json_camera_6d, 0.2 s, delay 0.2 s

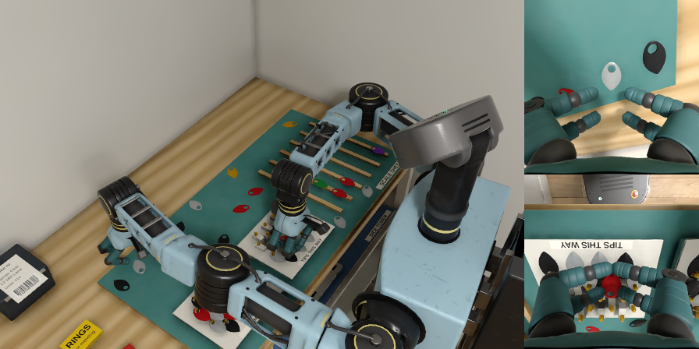R 71 169 1250, 4 73 68, -58 57 -58, 0, tips 19 -6 109, 19 7 109, -19 16 109, -19 -17 109. L -300 187 1250, -5 64 77, -85 37 -37, 28, tips 19 22 109, 19 -22 109, -19 -22 109, -19 22 109. Base. Camera 1023, -2 -72 -69
{"right": {"position": [0.071, 0.169, 1.250], "rotation": [0.814, 0.367, -0.450, -0.579, 0.571, -0.582], "gripper": 0.000, "thumb": [0.019, -0.006, 0.109], "index": [0.019, 0.007, 0.109], "middle": [-0.019, 0.016, 0.109], "ring": [-0.019, -0.017, 0.109]}, "left": {"position": [-0.300, 0.187, 1.250], "rotation": [0.525, 0.670, -0.525, -0.849, 0.373, -0.373], "gripper": 0.028, "thumb": [0.019, 0.022, 0.109], "index": [0.019, -0.022, 0.109], "middle": [-0.019, -0.022, 0.109], "ring": [-0.019, 0.022, 0.109]}, "base": [0.000, 0.000, 0.000]}

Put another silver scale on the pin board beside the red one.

{"right": {"position": [0.071, 0.171, 1.251], "rotation": [0.819, 0.359, -0.447, -0.571, 0.574, -0.587], "gripper": 0.000, "thumb": [0.019, -0.005, 0.108], "index": [0.019, 0.005, 0.107], "middle": [-0.019, 0.012, 0.107], "ring": [-0.019, -0.013, 0.107]}, "left": {"position": [-0.300, 0.189, 1.253], "rotation": [0.524, 0.682, -0.511, -0.850, 0.372, -0.374], "gripper": 0.028, "thumb": [0.019, 0.022, 0.109], "index": [0.019, -0.022, 0.109], "middle": [-0.019, -0.022, 0.110], "ring": [-0.019, 0.022, 0.110]}, "base": [0.000, 0.000, 0.000]}
